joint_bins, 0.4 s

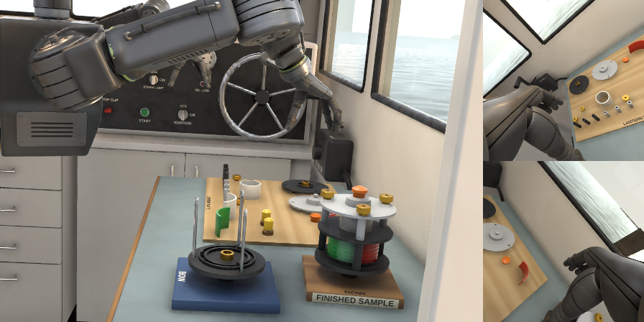R joints 117 29 -111 102 75 -67 78, 565 -67 268, 0 0 -100, 100 0 0, 81, tips 13 -10 103, 18 89 104, 3 90 105, -11 90 102, -24 88 86. L joints -29 86 54 129 81 -81 37, 414 357 301, 0 0 -100, -100 0 0, 81, tips 13 10 103, 18 -89 104, 3 -90 105, -11 -90 102, -24 -88 86. Torso joints 775. Base. Camera 4 -1155 467, 34 91 -23, 94 -34 7

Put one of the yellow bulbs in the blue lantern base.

128 128 128 128 128 128 128 255 128 128 128 128 128 128 128 128 128 128 128 128 128 128 128 128 128 128 128 128 128 128 255 128 128 128 128 128 128 128 128 128 128 128 128 128 128 128 128 126 129 125
